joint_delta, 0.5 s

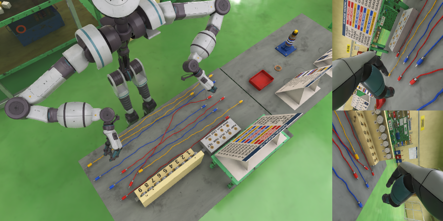R joints 26 82 -45 141 7 -86 45, 458 -455 209, 12 -68 -72, 99 12 5, 13, tips 21 34 153, 23 81 155, 9 54 93. L joints 74 75 -102 139 7 -89 64, 453 385 142, 8 57 -81, -100 7 -6, 27, tips 21 -22 153, 23 -86 155, 9 -54 93. Torso joints 562. Base. Camera 1021 -468 1580, -38 30 -88, 62 79 0

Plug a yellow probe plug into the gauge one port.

R449304394501249279456501t500500500i500500500m500500500 L482416442465402372475490t500491499i500504500m500500500 B500500500
